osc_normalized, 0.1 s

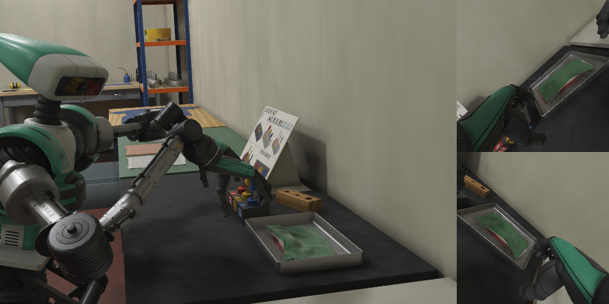R 548 -155 163, 14 4 -99, 95 28 14, 70, tips 15 4 124, 21 89 125, 4 89 125, -13 90 122, -28 92 108. L 500 110 164, 14 1 -99, -99 -5 -14, 70, tips 15 -4 125, 21 -89 126, 4 -89 125, -13 -90 122, -28 -91 109. Base. Camera 500 -1383 526, 1 98 -19, 100 -2 -5

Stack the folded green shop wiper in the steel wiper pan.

done
